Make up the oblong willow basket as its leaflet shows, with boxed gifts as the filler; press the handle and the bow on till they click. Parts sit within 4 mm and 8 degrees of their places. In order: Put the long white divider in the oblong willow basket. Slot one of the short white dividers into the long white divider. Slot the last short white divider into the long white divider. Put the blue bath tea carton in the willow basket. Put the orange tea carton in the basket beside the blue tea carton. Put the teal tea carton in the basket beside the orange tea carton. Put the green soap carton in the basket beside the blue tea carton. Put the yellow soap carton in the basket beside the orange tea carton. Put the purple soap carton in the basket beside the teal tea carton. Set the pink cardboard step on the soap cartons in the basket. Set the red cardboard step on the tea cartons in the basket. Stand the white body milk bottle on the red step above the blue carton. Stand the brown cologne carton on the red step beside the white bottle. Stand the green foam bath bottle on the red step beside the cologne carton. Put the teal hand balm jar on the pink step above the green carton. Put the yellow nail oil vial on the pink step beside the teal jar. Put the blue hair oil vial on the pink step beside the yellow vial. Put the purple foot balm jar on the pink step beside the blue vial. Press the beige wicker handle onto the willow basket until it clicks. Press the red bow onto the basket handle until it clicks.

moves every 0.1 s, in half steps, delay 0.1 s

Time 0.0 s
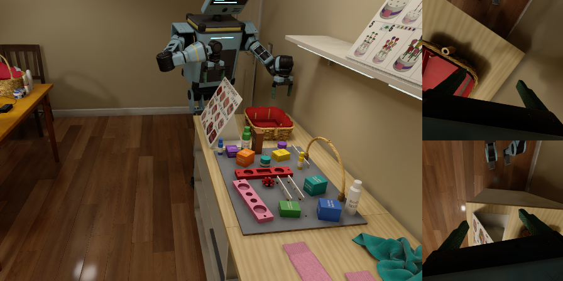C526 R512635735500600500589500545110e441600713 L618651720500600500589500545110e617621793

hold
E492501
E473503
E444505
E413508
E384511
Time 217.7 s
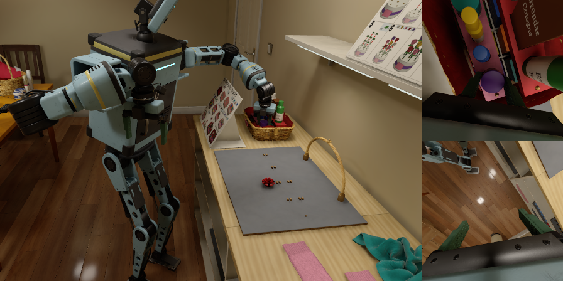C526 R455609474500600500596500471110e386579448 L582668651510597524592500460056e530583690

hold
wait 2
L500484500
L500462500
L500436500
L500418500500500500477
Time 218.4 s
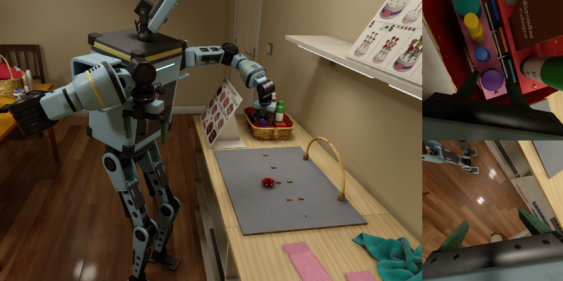C526 R455609474500600500596500471110e386579448 L582666651510597524592500460060e529582691

L500404500e487470515
L500398500e489468511
L500398500e489474511
L500406500e494478506
L500426502e496480502
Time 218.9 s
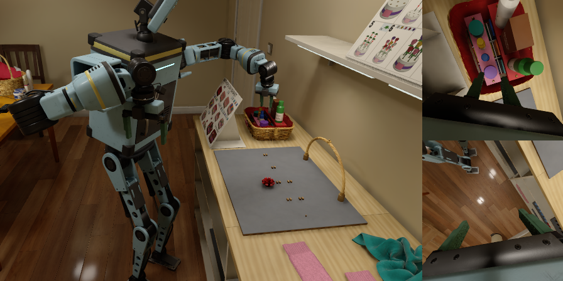C526 R455609474500600500596500471110e386579448 L582639651511597523592500460037e526575695

L500448502
L500476500
hold
hold
hold
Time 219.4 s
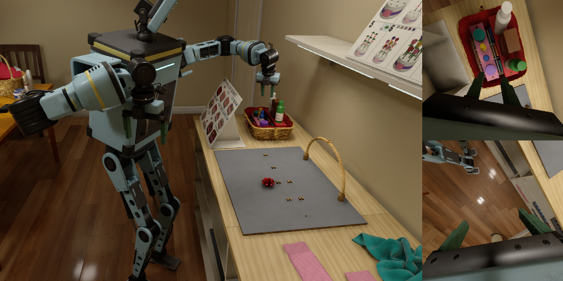C526 R455609474500600500596500471110e386579448 L582627651510597523592500460037e525572695

B501498499
B505494496
B511488492
B516481488
B520475484
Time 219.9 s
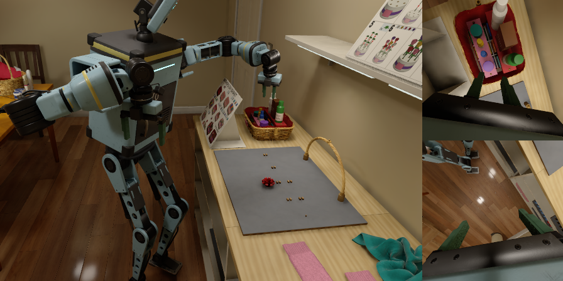C526 R454609471500600500595500470110e385579445 L583627647511597523591500459037e527572691

B524470481
B526467480
B528465479
B528465478
B527466478
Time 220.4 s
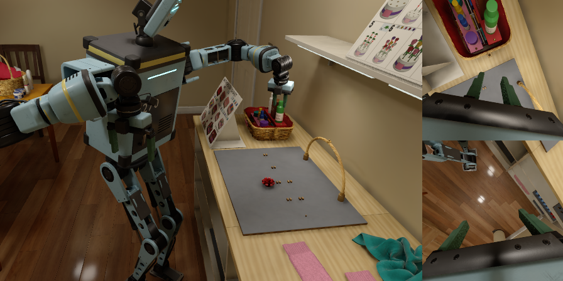C526 R450609446500600500593500463110e379579428 L592627611512597522588500452037e538572664

B525469480
B522473483
B518478486
L500500504 B514483489
B509490493
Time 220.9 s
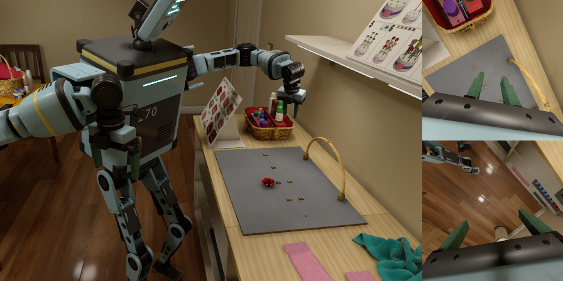C526 R445610426500600500590500457110e372579412 L597627583514597522585500447037e547572636

hold
hold
hold
hold
hold
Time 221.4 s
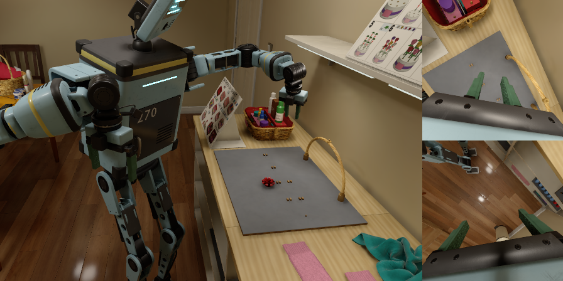C526 R444609424500600500590500456110e371579409 L597627579514597521584500446037e549572631

hold
hold
hold
L502516500500492500500
L504534496502482500500
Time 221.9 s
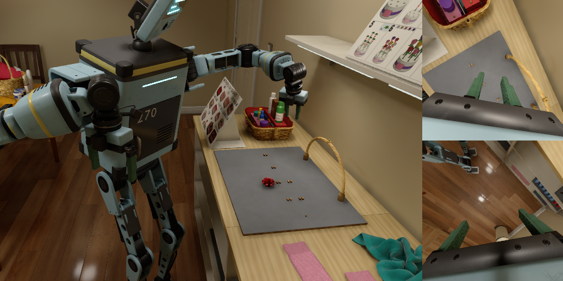C526 R444609424500600500590500456110e371579409 L598627578514597521584500446037e549572631

L506546495502476500500
L507548493502474498500
L508554495502470498500
L507562493502466500500
L509580491502458500500
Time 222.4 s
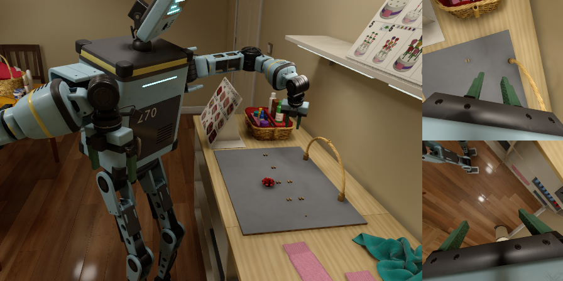C526 R444609424500600500590500456110e371579409 L599641577509596526595500469037e552574626

L511590489502450500500e523524449
L511574491504452500500e519520452
L509540491502458498500e516514460
L509498491502458500500
L509464489502454500500
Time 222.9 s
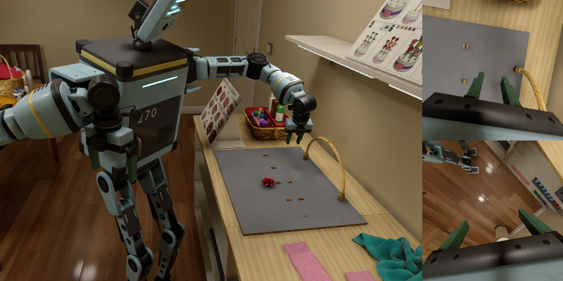C526 R444609423500600500590500456110e371579409 L602658574497595530599500511037e557580614

L512462485504444500500
L512478485504436502500
L514490482504432504500
L516494480504430504500
L516494478504430504500e509510447
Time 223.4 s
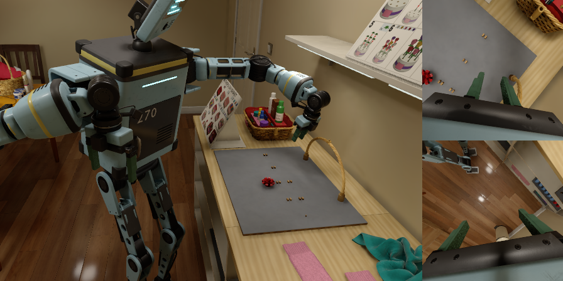C526 R444609423500600500590500456110e371579409 L605651571481594527582500558037e559580604

L516492480502430504500e505508453
L516488478502430504500e503510455
L516488478502430504500e501514456
L518484478502430504500e501514456
L520476476500430504500e500510458
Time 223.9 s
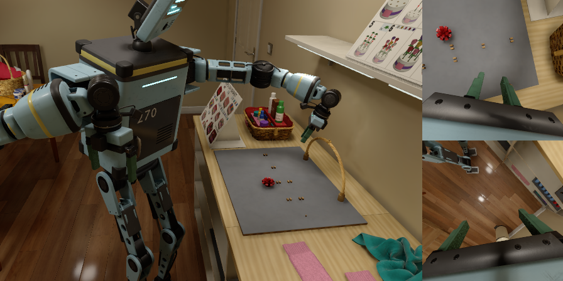C526 R444609423500600500590500456110e371579409 L610648564463592508521500598037e561583591

L520462476500430504500e500500462
L522444476498430504500e499488472
L522438478498430504500
L522446478498428504500
L524464477498430504500
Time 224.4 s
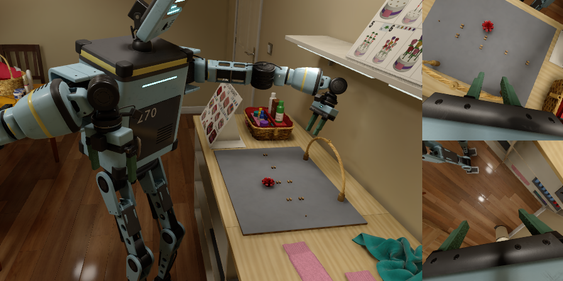C526 R444609423500600500590500456110e371579409 L615635558462591482457500590037e561582583

L526482477496430504500
L528490477496428504500
L528488479496428502500
L528490479494428501500e492486575
L528496479494428501500e489486568
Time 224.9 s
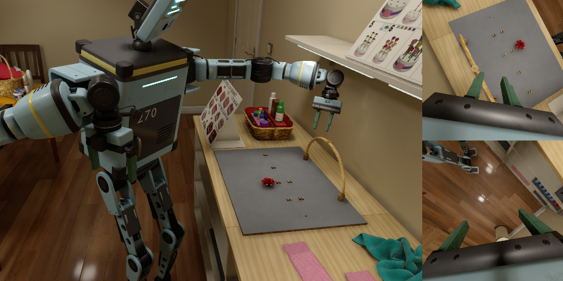C526 R444609423500600500590500456110e371579409 L623630552480589459410500544037e561580596

L528502481494428501500
L526508483496432500500
L523516488496448500500
L515522492496468500500
L506520497498484500500
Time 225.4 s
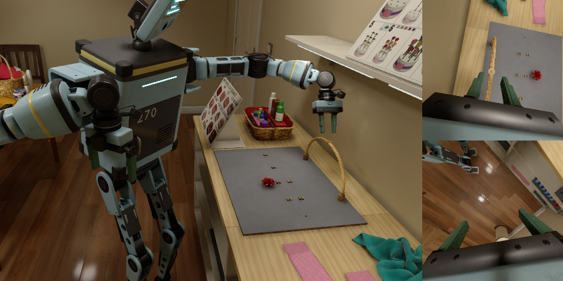C526 R444609424500600500590500456110e371579409 L629632547506587451401500488037e558578609

L502506500500494498500
L500500500
hold
hold
L498508500
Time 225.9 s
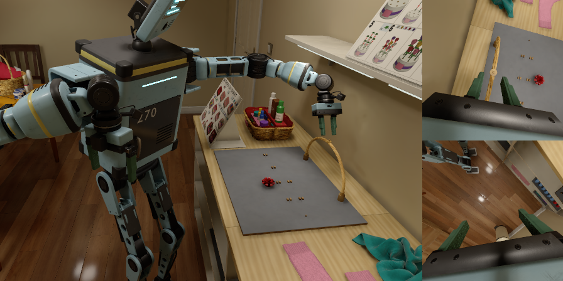C526 R444609423500600500590500456110e371579409 L630634547509586451401500483037e558579611

L498516498500502500500
L498520498
L500522498
L500532500
L500540500500500500485
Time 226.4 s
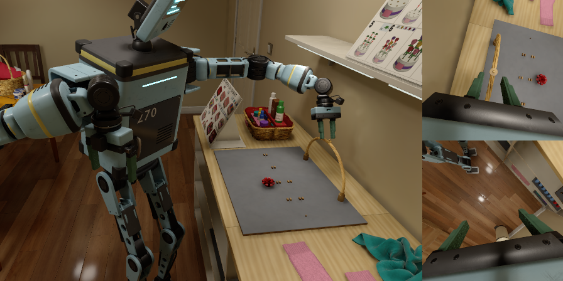C526 R444609423500600500590500456110e371579409 L630639547508586450401500484037e558580610

L500540500
L500530500
L500516500
L500506500
hold
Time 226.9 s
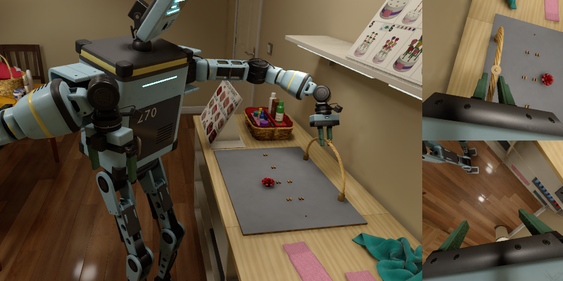C526 R444609423500600500590500456110e371579409 L630646547508587450401500484022e558584609

L500500500500500500478
hold
hold
hold
hold
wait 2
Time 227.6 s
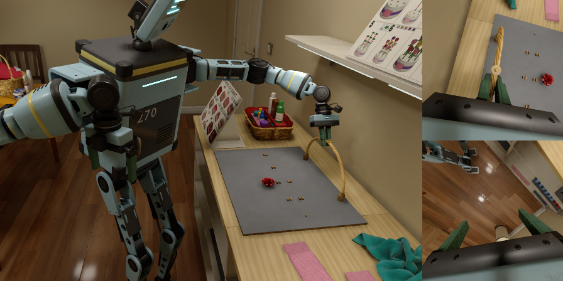C526 R444609423500600500590500456110e371579409 L629646547508586450401500484011e558584609

hold
L500482500e500484502
L500460500
L498442500
L490438499
L461446494500504502500
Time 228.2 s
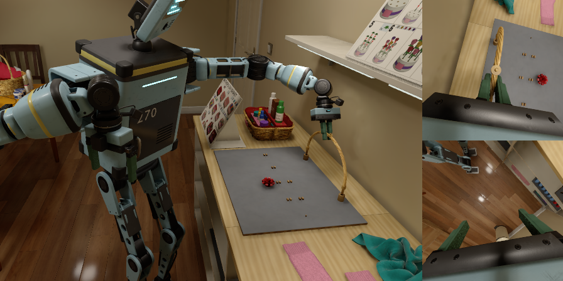C526 R444609423500600500590500456110e371579409 L629637547508586450401501484011e558580610

L427456490500508502500
L402462488500512500500
L392464491500514500500
L388466502500514502500e465488568
L395466519500512502500e461494568
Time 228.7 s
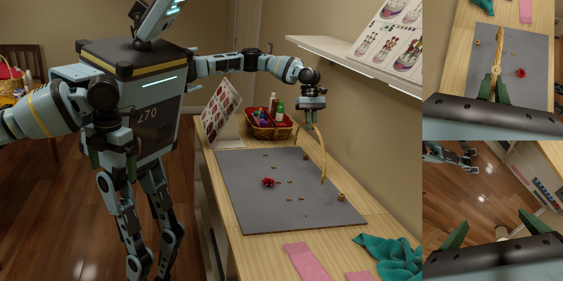C526 R444609424500600500590500456110e371579409 L607626544504587450400501493011e552575625

L410466548500512502500e453506573
L429466568498512502500e447512574
L450474564498510502500e454514557
L469484549500508502500e468508540
L487494526e484504518
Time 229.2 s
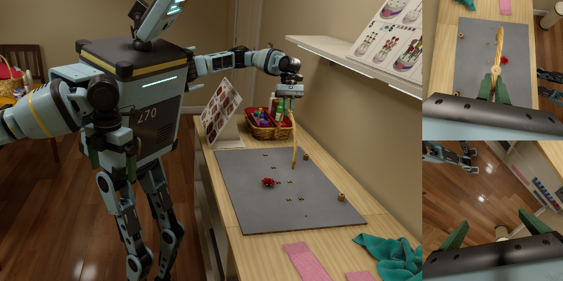C526 R444609424500600500590500456110e371579409 L588618556499586449400500502011e540577643

L497500506
hold
hold
B499501501
B497504509
